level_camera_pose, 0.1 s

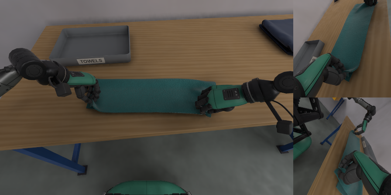R 217 431 248, -5 98 21, -100 -6 4, 10, tips 16 38 122, 21 60 124, 4 66 124, -13 62 122, -28 64 110. L -202 418 288, -7 99 -12, -65 -14 -75, 1, tips 16 -40 123, 21 -57 125, 4 -55 124, -12 -52 121, -27 -54 109. Base. Head 0 45. Camera 448, 0 81 58, 100 0 0
R554608312495598521400494504010t500500500i500500500m500500500r500500500l500500500 L449605322493599488435486425001t500500500i500500500m500500500r500500500l500500500 B500500500 E500500

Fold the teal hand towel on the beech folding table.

R554608312495598521400494504000t500504499i500499500m501496500r500499500l500499500 L449605322493599488435486425000t501491497i499506498m500501499
